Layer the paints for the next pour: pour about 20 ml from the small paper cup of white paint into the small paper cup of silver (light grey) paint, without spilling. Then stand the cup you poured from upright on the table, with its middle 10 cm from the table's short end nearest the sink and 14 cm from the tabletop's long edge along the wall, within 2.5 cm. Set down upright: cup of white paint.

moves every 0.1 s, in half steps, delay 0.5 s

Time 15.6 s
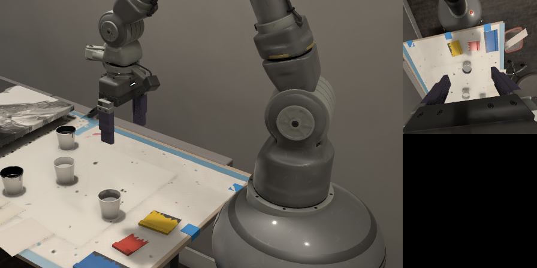C529 R466660531500600500446500416094e516539502

hold
R498502506498504498500
R494508518496512496500
R485516536492526492500
R477526555490538488497
R468536573484552484500
R460544589480562480495
R452550599474572479500
R447554603470576481500
R445558605468578487500
R443560605468578491497
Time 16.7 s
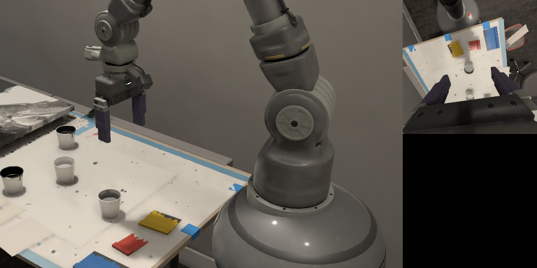C529 R464662535504600496436500423094e511542505

R441562603466578495500
R440564601466578497500
R438568599466578501500
R436572598466578505497
R434578592466578509500
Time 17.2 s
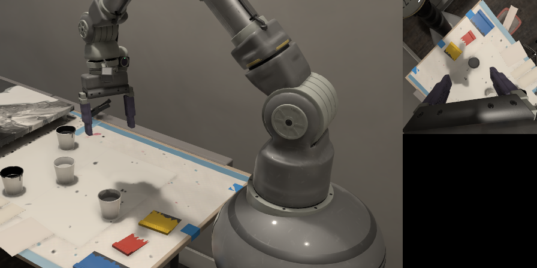C529 R455672554511596474407500462089e493560523

R436582586468578513500
R442584573472572515500
R451580555478564515497
R463568533484550516500
R474552517490538512500
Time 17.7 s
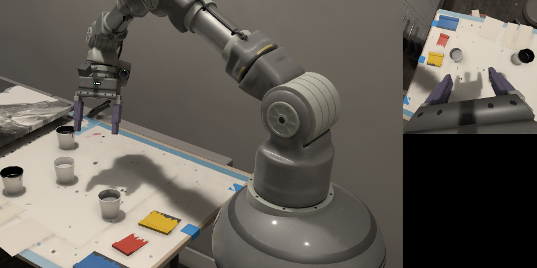C529 R442686575493587450401501516083e488588547

R486532506494524508500
hold
R498506500
hold
hold
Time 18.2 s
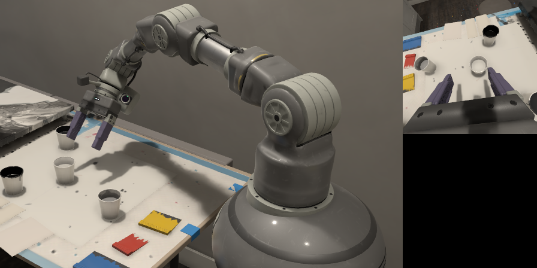C529 R431702589460574445420501560080e494614561

hold
R494504498500500500497
R490512494
R480526490
R474540483500500500497
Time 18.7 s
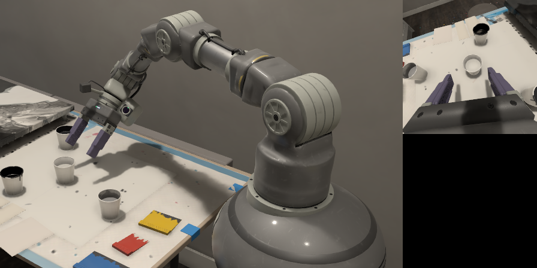C529 R429707590452571448427500568080e495616563

R467550477
R463558471500500500497
R463554471
R469548473502500502497
R476534479
R482524484502502502497
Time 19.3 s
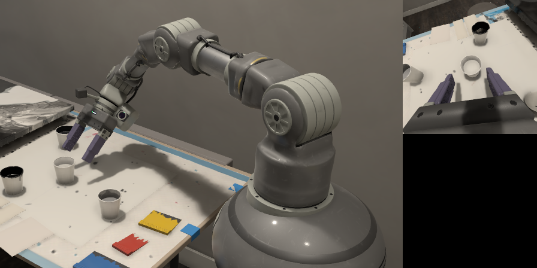C529 R426711588452571448426501568074e494620562

R490514490500502500500
R496506496500502500497
hold
R502498500500500500497
hold
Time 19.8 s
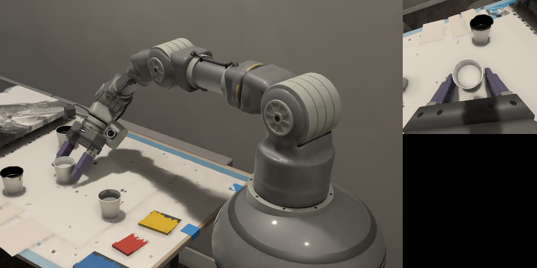C529 R419721583452571448426500568065e491631559

R500498500500500500497
hold
R500500500500500500497
hold
hold
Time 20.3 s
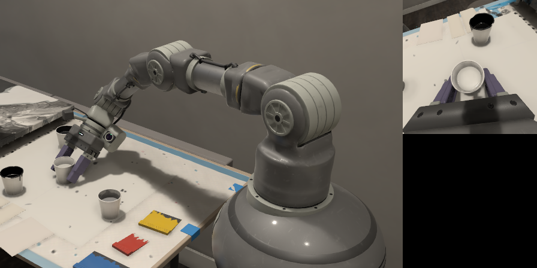C529 R419722582452571448427500568059e491632558

R500500500500500500497
hold
hold
R500498500500500500497
hold
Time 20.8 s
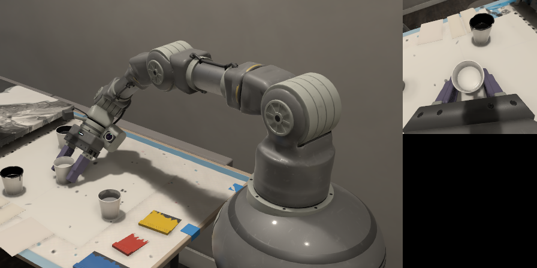C529 R419722582452571448427500568054e491632558

hold
hold
R502490498
R502482498500500500497
R506466494
R514454490502498498500
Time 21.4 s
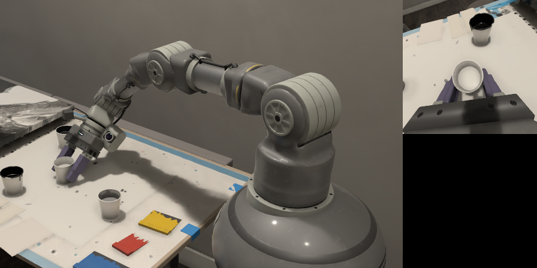C529 R419722582452571448427500568051e491633558

R528444483504496494500
R547440471510494490500
R563446462516492484500e487362468
R577456452523490479500
R585468448529486475500
R589478448533486473500
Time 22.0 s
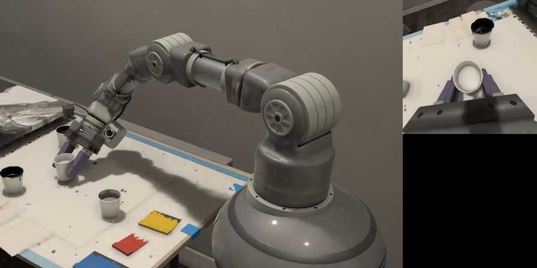C529 R419718581452571448427500568049e490626559

R591484448533484473500
R591490448533484473500
R589494448531486475500
R587498450527488479500
R577498454520490484500
